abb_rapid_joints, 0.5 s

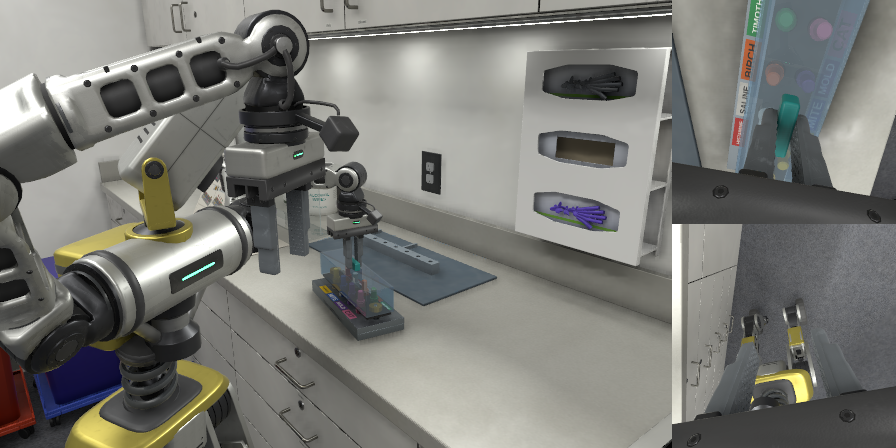R joints 151 27 -114 83 141 -105 52, 370 -135 406, 0 0 -100, 0 -100 0, 47. L joints 80 137 -77 130 99 -90 -46, 134 490 124, 0 0 -100, -64 -77 0, 13. Torso joints 447. Base. Camera 677 -579 610, -46 83 -31, 88 47 -4
T_ROB_R: MoveAbsJ [151.1,27.1,-113.9,83.5,141.3,-104.9,51.5], vmax, fine, tool0;
T_ROB_R: g_MoveTo 46.5;
T_ROB_L: MoveAbsJ [80.4,136.9,-77.4,129.9,99.3,-90.1,-45.8], vmax, fine, tool0;
T_ROB_L: g_MoveTo 13.3;
Set_torso [447.4];
Set_base [0.0,0.0,0.0];

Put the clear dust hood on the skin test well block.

T_ROB_R: MoveAbsJ [151.1,27.1,-113.9,83.4,141.4,-105.0,51.5], vmax, fine, tool0;
T_ROB_L: MoveAbsJ [81.3,136.9,-81.3,130.5,96.7,-87.9,-45.6], vmax, fine, tool0;
T_ROB_L: g_MoveTo 0.5;
